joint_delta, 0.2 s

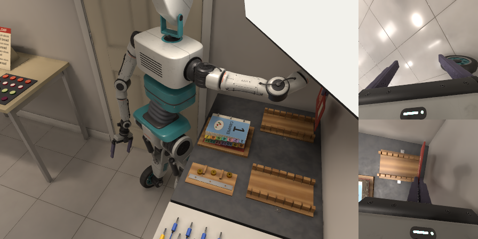R joints 90 69 -57 56 -103 106 -44, 482 -616 1102, 22 5 -97, 46 -88 6, 3. L joints -24 20 -50 31 36 -16 -71, -181 325 393, -34 0 -94, 94 3 -34, 128. Torso joints 387. Base. Camera -708 -928 1860, 49 56 -67, 74 -67 -2

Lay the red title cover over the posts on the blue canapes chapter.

R501575547544573497496497 L500500500500502500499500
